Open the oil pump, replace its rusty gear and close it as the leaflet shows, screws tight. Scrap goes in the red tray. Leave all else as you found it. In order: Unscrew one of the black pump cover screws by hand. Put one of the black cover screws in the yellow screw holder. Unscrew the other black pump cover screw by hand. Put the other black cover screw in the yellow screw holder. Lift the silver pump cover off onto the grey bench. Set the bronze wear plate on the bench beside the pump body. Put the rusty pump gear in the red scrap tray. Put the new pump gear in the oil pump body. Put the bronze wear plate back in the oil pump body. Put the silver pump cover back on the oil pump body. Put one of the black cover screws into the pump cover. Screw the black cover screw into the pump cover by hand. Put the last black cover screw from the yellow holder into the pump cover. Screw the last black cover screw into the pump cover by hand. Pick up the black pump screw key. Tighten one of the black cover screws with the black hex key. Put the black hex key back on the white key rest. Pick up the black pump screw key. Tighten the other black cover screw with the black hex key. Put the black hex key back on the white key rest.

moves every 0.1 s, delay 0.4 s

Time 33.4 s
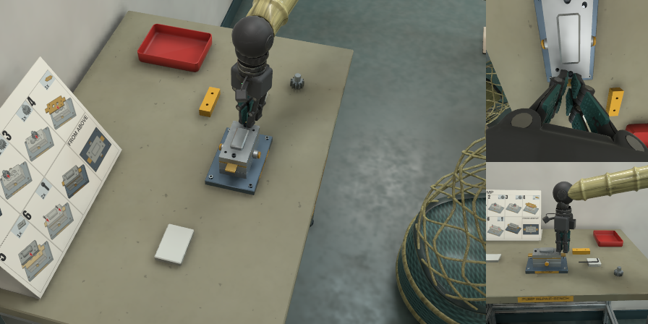C550 R501761505500600500413500550009e569679601

R492500497500455501513
R499500499500491501500
R506500501500530501500e505487500
R509499501500548501492
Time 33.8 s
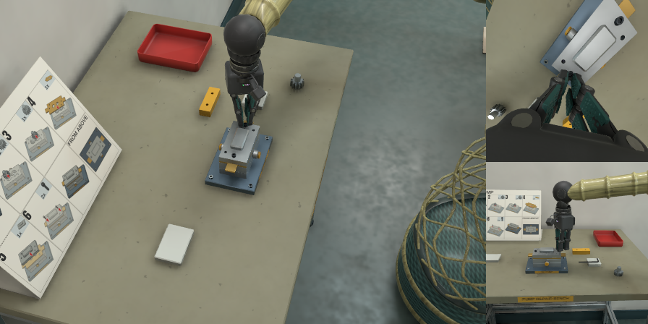C550 R497761505500600500403500476009e566687603

R509499501500552500500
R509500499500552500500
R509500497500551500500
R509499495500551500500
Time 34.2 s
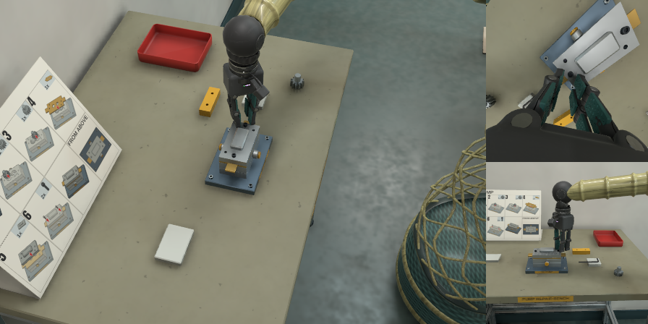C550 R497761505499600500402499479022e565688602

R507499494500551500500
R505499494500549500486
R502500498500516500500
R498499503500475500500
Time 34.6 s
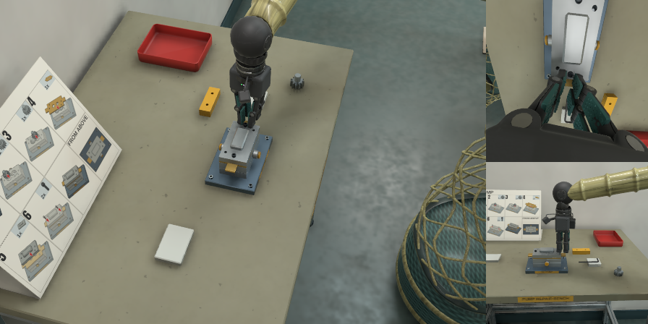C550 R501761504500600500415500553014e568681601

R494500506500454500500
R493500506500449500500
R492500504500448500500
R491500502500449500500
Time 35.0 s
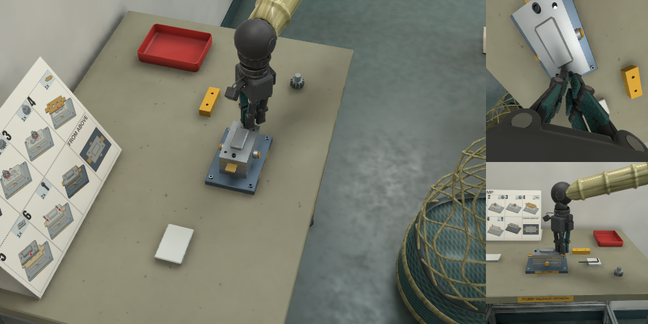C550 R502761503500600501443499582008e570675597

R491500501500449500500
R491500498500449500500
R491500497500449500500
R494500497500463501500
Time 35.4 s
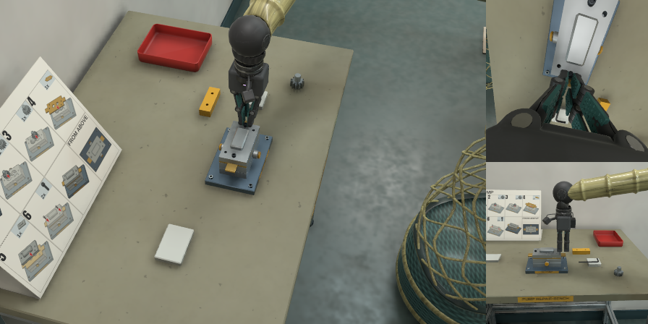C550 R499761505500600500402500520008e567683602

R497500498499484501500
hold
R500500500500500500500
R500500500500500500514
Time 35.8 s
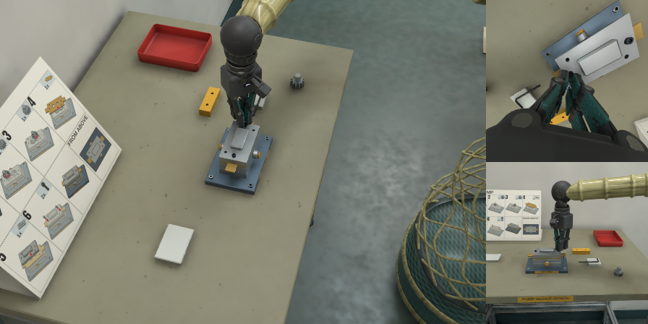C550 R495761504501600500414501448008e564691602

R502500501500513500500
R506500502500534500500e505486500
R508500502500548500492
R510499501500551501500
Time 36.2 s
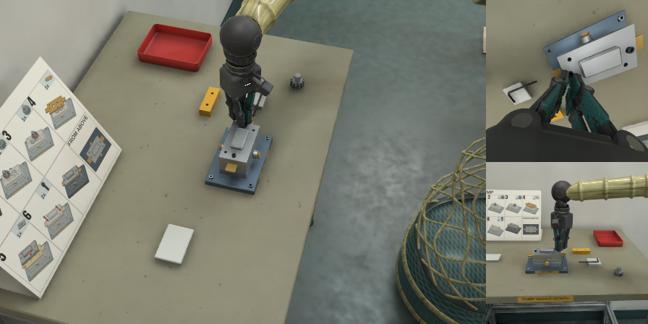C550 R495761504500600499418500442008e564692602

R510499500500551500500
R509499498500551500500
R509500495500551500500
R508499494500551500500
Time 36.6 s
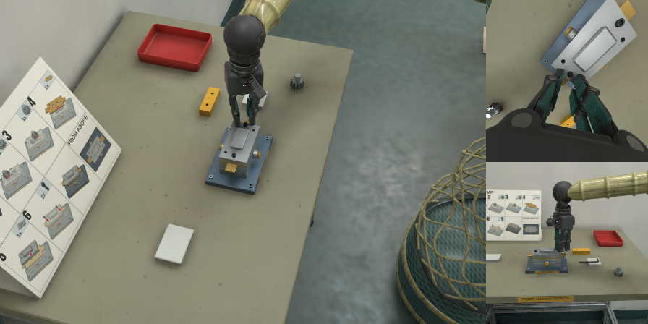C550 R498761505500600500400500491019e566687603

R506499493500551500500
R504499496500532500486
R499500501500492500500
R496500506500461500500
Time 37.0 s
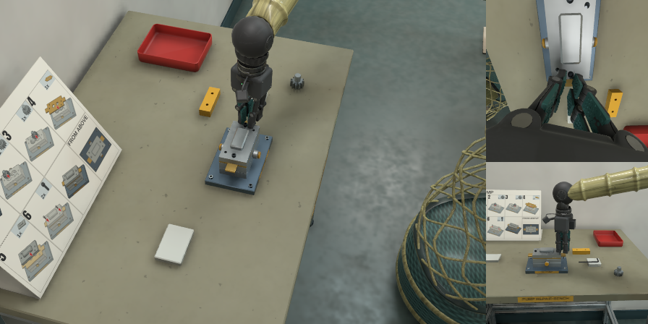C550 R502761504499600500422500563014e569680601

R493500506500449500500
R492500505500447500500
R491500503500448500500
R491500501501448500500
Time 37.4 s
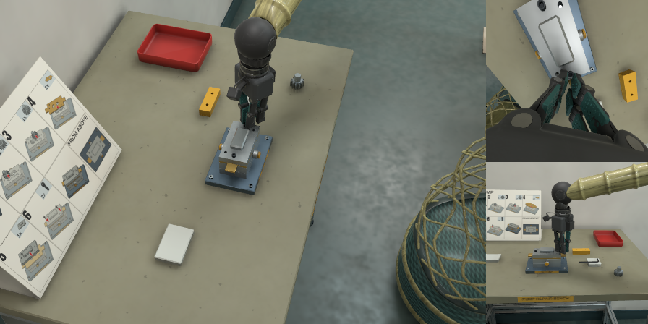C550 R502761503499600500436499577009e570676598

R491500499501448500500
R491500497500448500500
R493501497500461500513
R500501499500499501500
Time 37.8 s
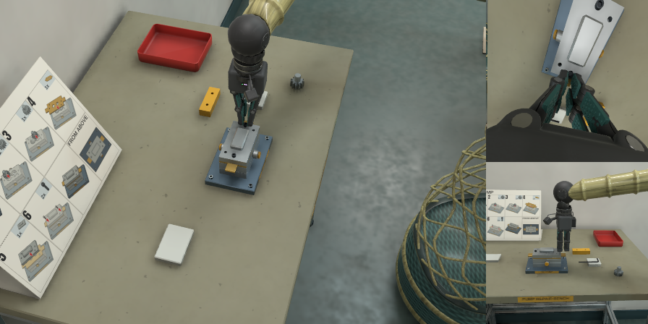C550 R499761505500600500401500510009e567684603

R506500502500534501503
R509499502499549500500e508482501
R510499501499551500500
R509499498500552500500
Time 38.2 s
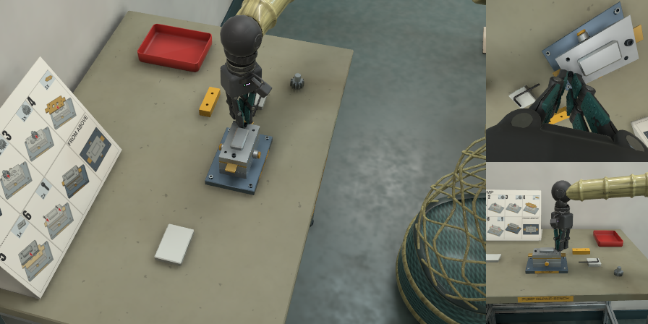C550 R496761505500600500412500452018e564691602

R509499496500551500500
R508500495500551500500
R507500494500551500500
R505499494500544500486
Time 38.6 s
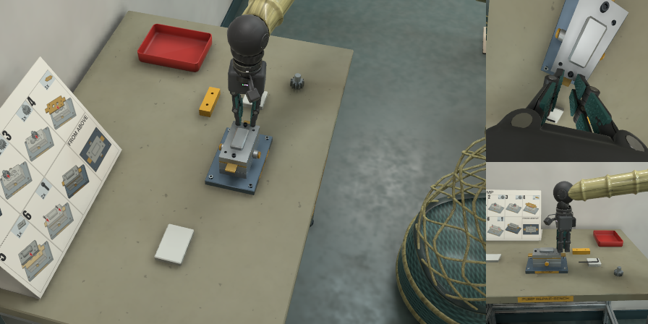C550 R499761505500600500402500522022e567684602

R501499498500509500500
R497500504500470500500
R494500506500451500500
R493499506500448500500
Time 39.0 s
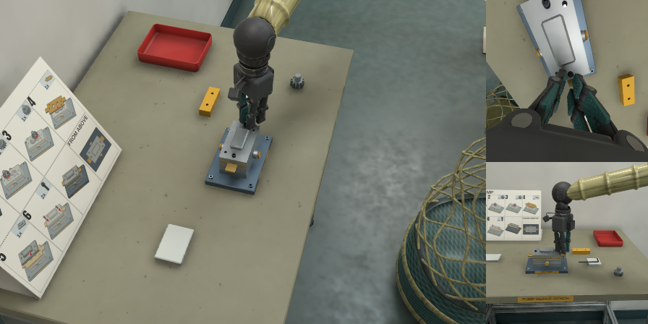C550 R502761503500600500444500583011e570677599

R492500504500449500500
R491500502500449500500
R491500500500448500500
R491500498500449501500
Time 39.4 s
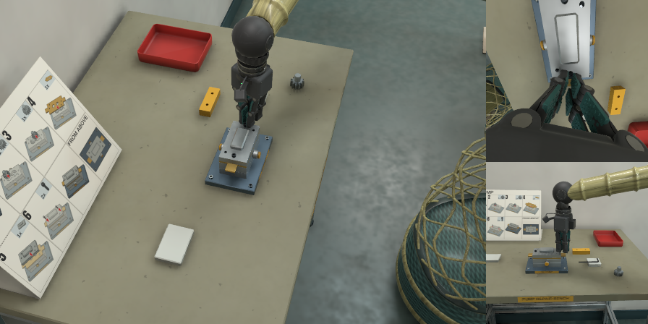C550 R501761504500600500415500553008e569679600

R492500497500452501514
R498500498500484501500
R504500501500524500500
R508500502500546500492
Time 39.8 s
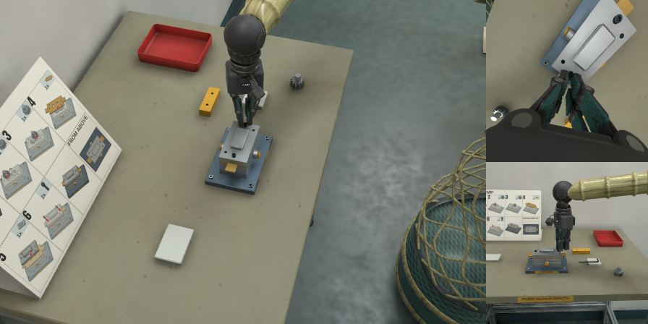C550 R497761505500600500402500478008e566688603

R509499501500551501500
R510500499500552501500e508479497
R509499497500552500500e508479494
R509499496500551500500e507481492
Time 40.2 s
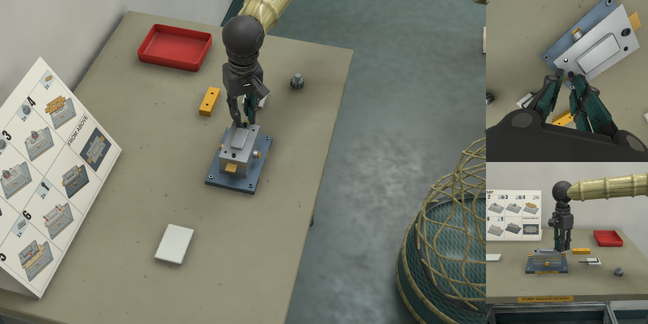C550 R497761505500600500401500485020e566688603

R507500494500550500500e508481490
R506500493499551500486
R503499496500525500500
R499499502500483500500
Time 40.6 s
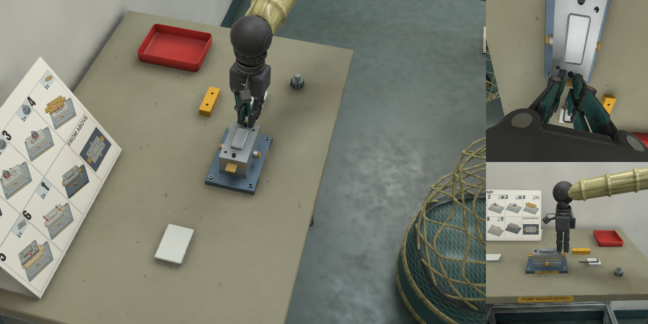C550 R501761504500600500414499551014e568681601

R495499506500456500500
R493499506500449500500
R492499505500449500500
R491499503500448500500
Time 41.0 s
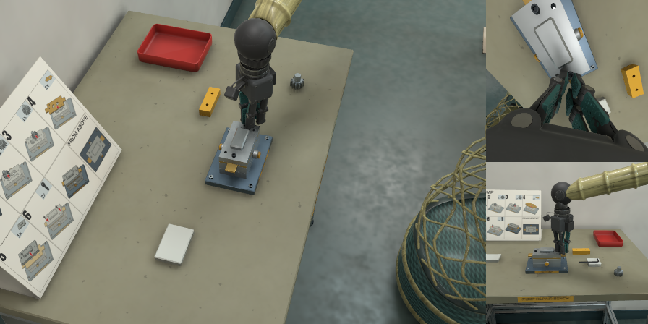C550 R503761503500600501447499585009e570675597

R491499501500449500500
R491499499500450501500
R491499497500449501500
R493500497500458500500
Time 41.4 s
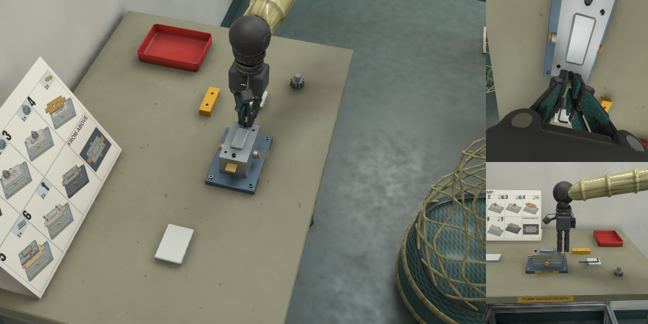C550 R499761505500600500403500524009e568683602

R497500498500479500500
hold
hold
R504500501500521500514
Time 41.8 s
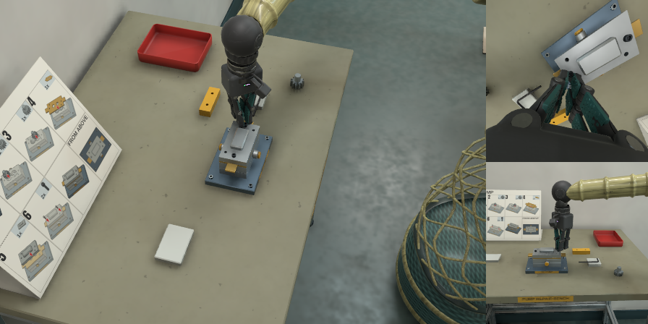C550 R496761505500600500413500451008e565690602

R507500503500543500506
R509500502500551500500
R509500500500551501500
R510499498500551501500
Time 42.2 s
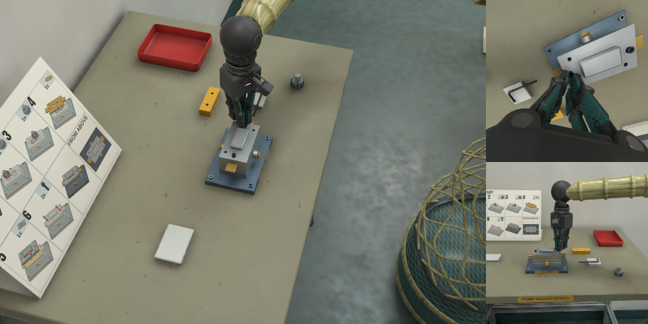C550 R495761504500600500416500445008e564692602

R509498497499552500500
R509499496499552500500e508479492
R507500494500551500500
R506499492500548500486
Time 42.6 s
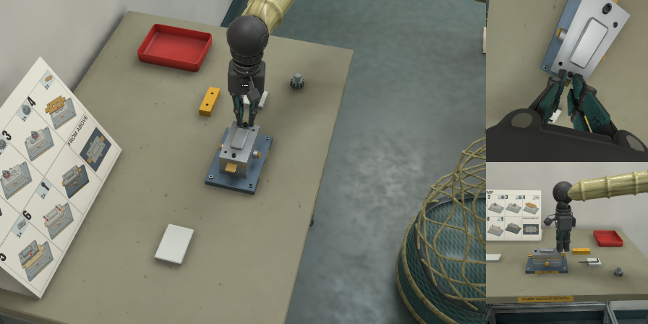C550 R499761505499600500402499517014e566686603

R502500497500516500500
R498499504500476500500
R495500507500454499500
R493500506500448500500
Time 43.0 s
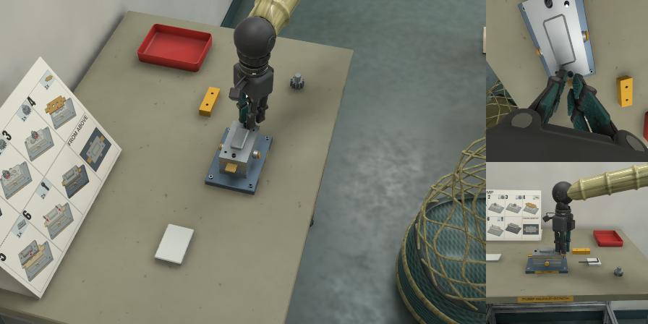C550 R503761503500600500442500581014e570677599

R492500504500448500500
R491500502501448500500
R491500501501448500500
R491500499500448500500
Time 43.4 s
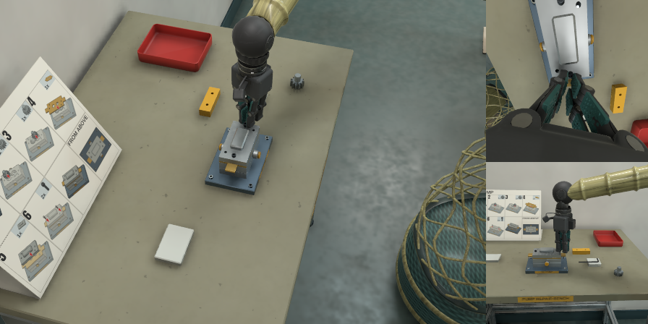C550 R501761504500600500418500557009e569679600

R491500497500449500513
R496500498500476501500
R503500501500517501500
R508500502500543501493
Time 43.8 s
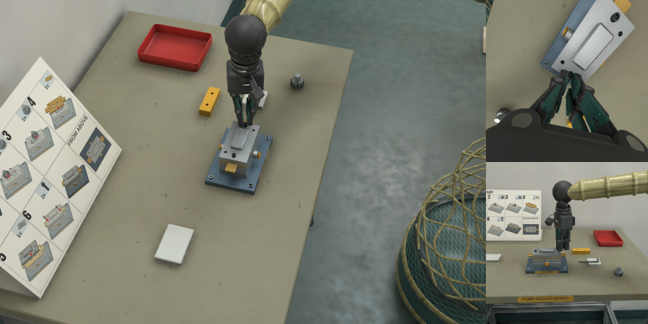C550 R497761505500600500402500482009e566687603

R509499501499551501500
R510500500499552500500
R509499498500551500500
R509499496500551500500e508479491
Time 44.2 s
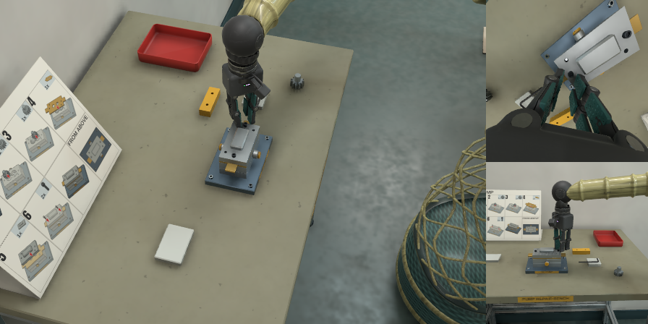C550 R497761505500600500404500471022e565690603

R508499494500551500500
R507499493500551500500
R503500495500532500486
R499500501500492500500
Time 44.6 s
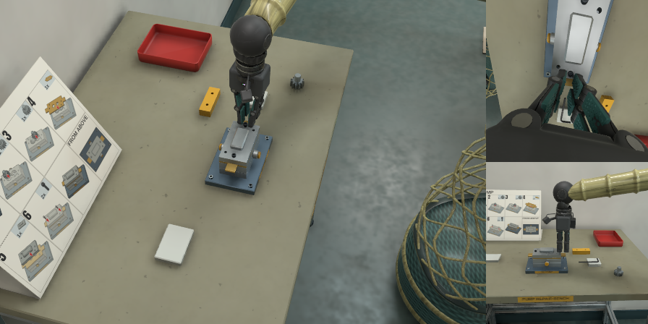C550 R501761505499600500412499547014e567683602

R496500506500460500500
R494500506500449500500
R492500505500448500500
R491500503500449500500
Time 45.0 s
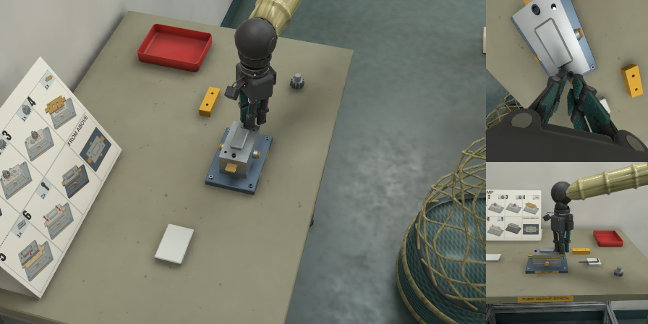C550 R503761502500600501448499586011e570675598

R491500501501448500500
R491500499500449500500
R491500497500449500500
R493500497500461500514
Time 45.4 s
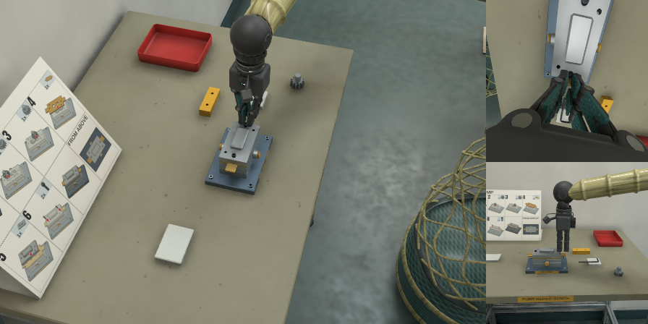C550 R500761505500600500404500528008e568683602

R500500500500500501500
R507501502500535501503
R509500502500549501500
R509499500500551500500
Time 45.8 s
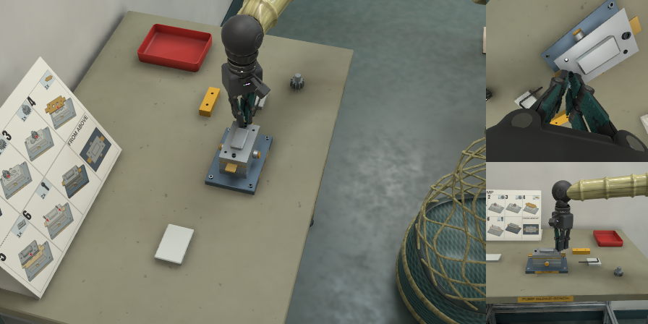C550 R496761505500600500411500455008e565690603

R509499498500552500500
R509499497500551500500
R509499495500551500500e508479492
R507499493500551501500
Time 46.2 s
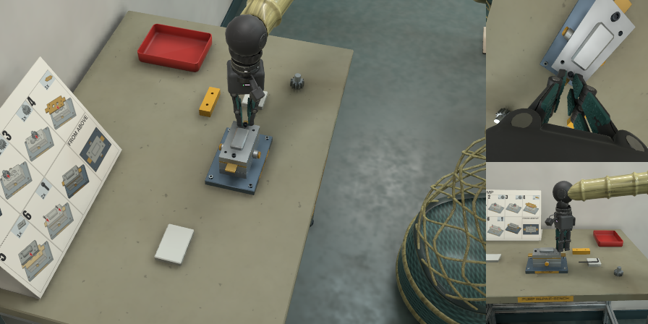C550 R498761505500600500400500502014e566687603

R505499493500545501486
R501500499500509500500
R497500505500470500500
R494500506500451499500
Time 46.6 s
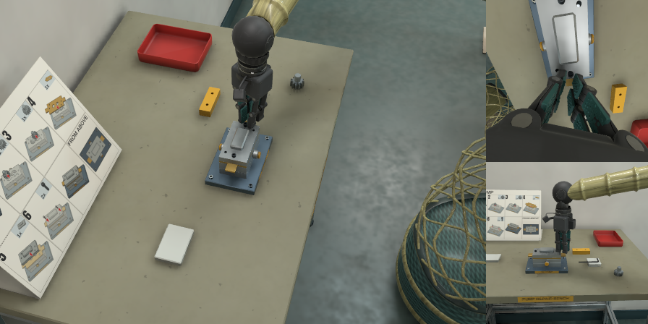C550 R502761504500600500430500571014e569680601

R492500506500448499500
R492500504500449500500
R491499502500448500500
R491499500500449500500
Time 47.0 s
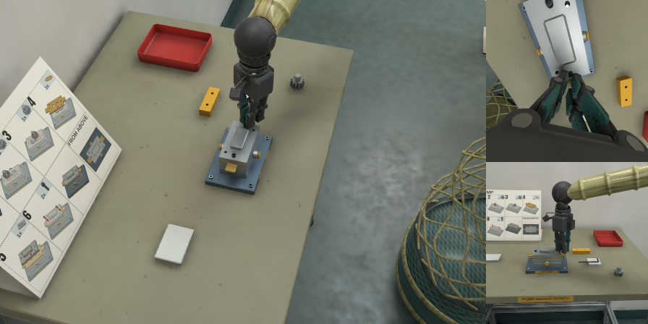C550 R502761504499600500427499569009e569678600

R491498498500449501500
R492498497500451501500
R495498497499467500500
R498498498499486500500
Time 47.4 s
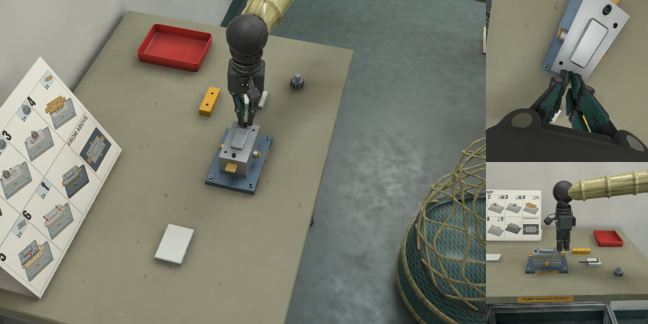C550 R498761505500600500400500497009e566686603

hold
R500498500
R500498500500502500513
R503499501500518500500
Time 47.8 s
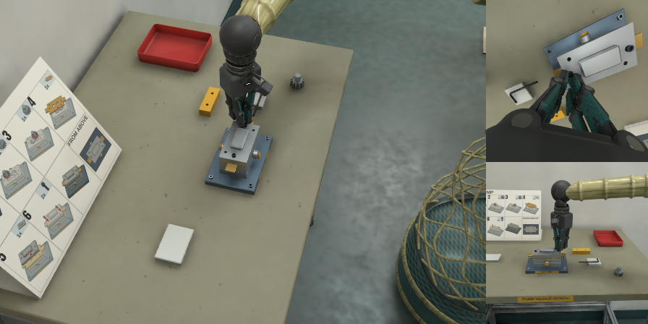C550 R495761504500600500419500442009e564692602

R507501503500538500500
R509502502500549500492
R510501501500551500500
R510500499500551500500
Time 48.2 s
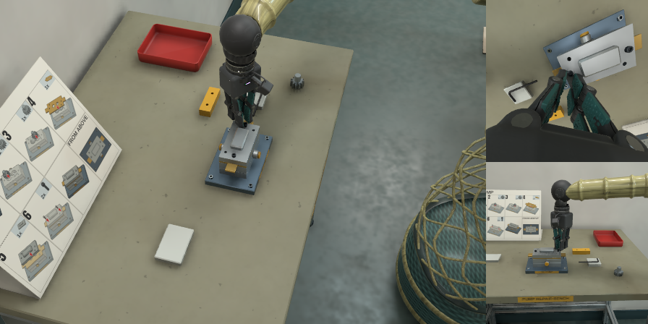C550 R495760504500600500416500445019e564692602

R509499497500552500500
R508499496500551500500
R507500494500551501500e508479489
R507500493500551501486e508479486
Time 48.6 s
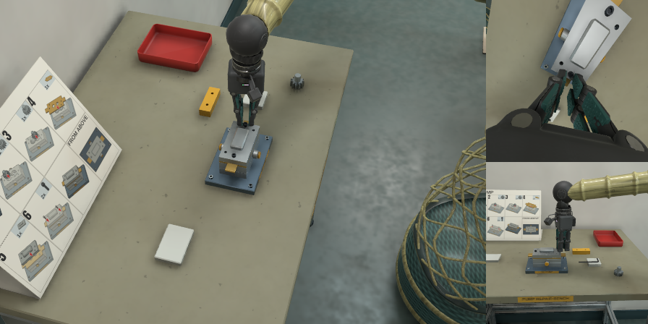C550 R499761505500600500401500514014e566687603

R503499496500524500500e504490493
R498499503500483499500
R495500506500457500500
R493500506500449500500
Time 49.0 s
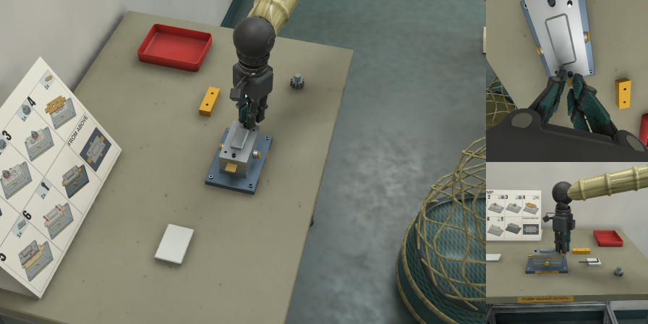C550 R502761503499600500439499579014e569679600

R492500504500448500500
R491500502500448500500
R491499501500449500500
R491499499500449500500
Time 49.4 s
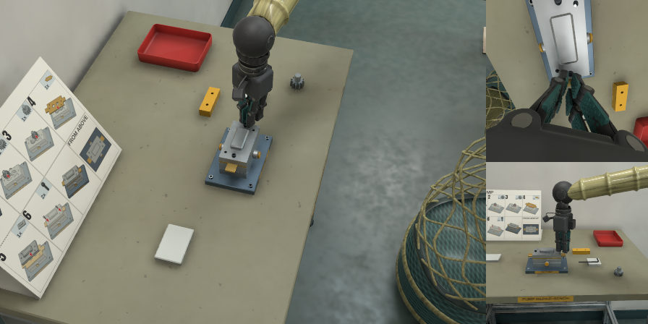C550 R501761504499600500420500560008e569679600

R491499497500449500500
R493499497500459500500
R497499498500478500500
hold
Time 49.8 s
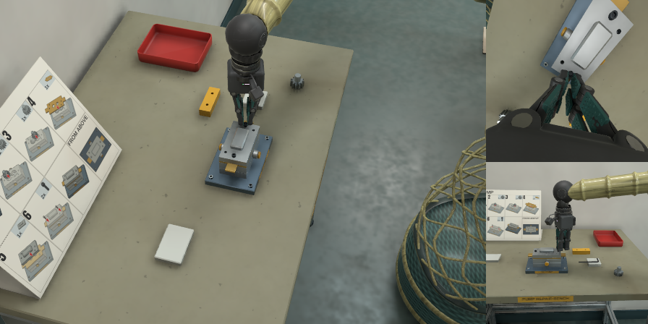C550 R497760505500600500401500486008e566687603

hold
hold
R500496500
R500492500
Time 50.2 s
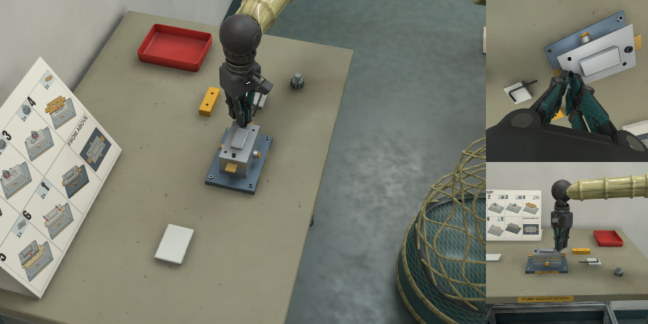C550 R495760504500600499419500442008e564692603

R500489499
R500488500
R497487506
R493486514500501500500
R488486526500502500500
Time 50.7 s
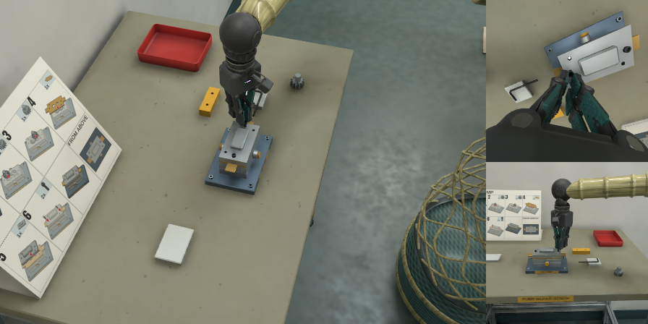C550 R495758504500600499419500442008e564692603

R482487536500503500500
R478490544500503500500
R477494548501503500500
R477501549501503500500
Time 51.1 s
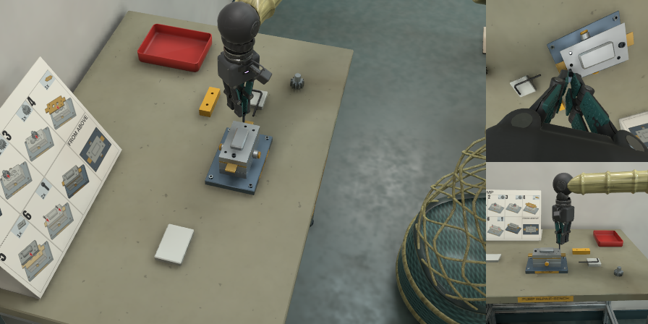C550 R494753507500600499418500442008e565690604

R477509547500503500500
R479522543500503500500
R483532536501503501500
R487535526501502501500
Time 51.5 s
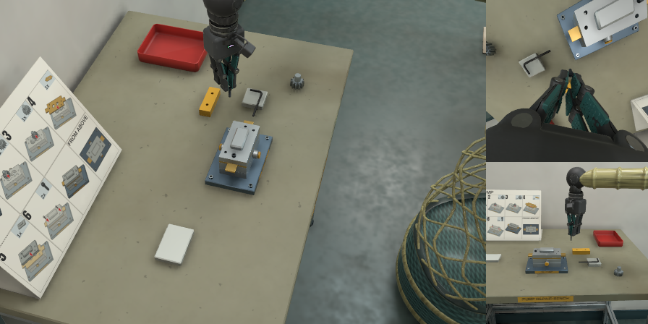C550 R485749525500600499416500446008e567690613

R491530517
R496521509
R499513504
R500506500
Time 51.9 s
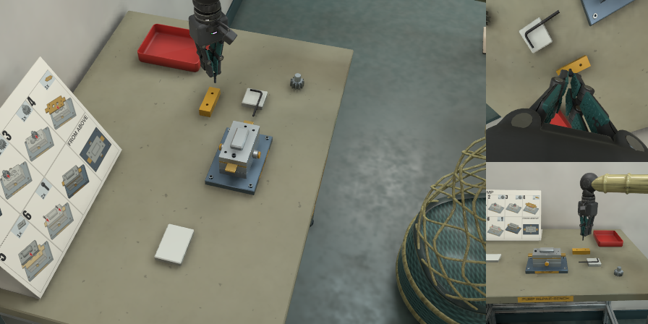C550 R475757544500600499413500450008e568696621

R501502499500501500500
R501501499
hold
hold
